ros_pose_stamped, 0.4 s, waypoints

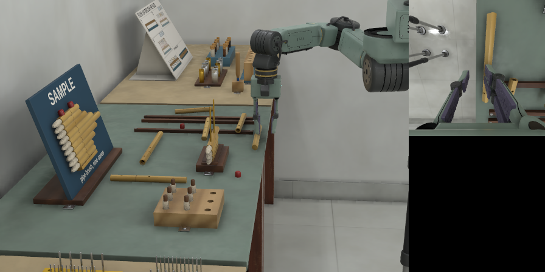R 550 -62 855, 0 0 -100, 100 1 0, 32. Base. Camera 453 1819 1460, 14 -94 -32, -99 -14 -2
pose: {position: {x: 0.5502, y: -0.0621, z: 0.8547}, orientation: {x: 0.704, y: 0.710, z: 0.001, w: 0.001}}
gripper: {position: 0.0319}
base: {forward: 0.0000, left: 0.0000, turn_left: 0.000}

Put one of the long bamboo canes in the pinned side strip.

pose: {position: {x: 0.5616, y: -0.0623, z: 0.8539}, orientation: {x: 0.704, y: 0.710, z: 0.000, w: 0.000}}
gripper: {position: 0.0320}
